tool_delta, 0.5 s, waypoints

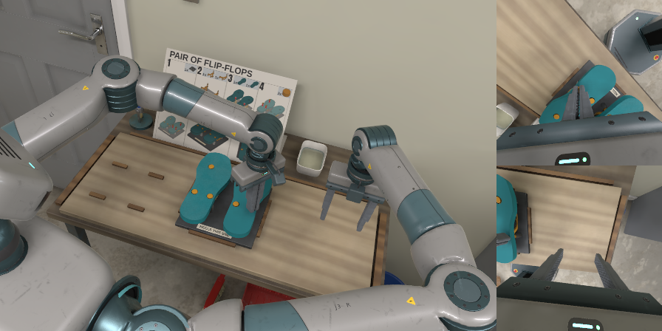R 300 811 595, 0 100 0, 95 0 -31, 80. L 86 868 667, 0 100 0, -82 0 -58, 3. Base. Camera 978, 6 73 68, 100 -9 0

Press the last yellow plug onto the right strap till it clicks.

R500500500500500501500 L500500510501500500503 B500501500
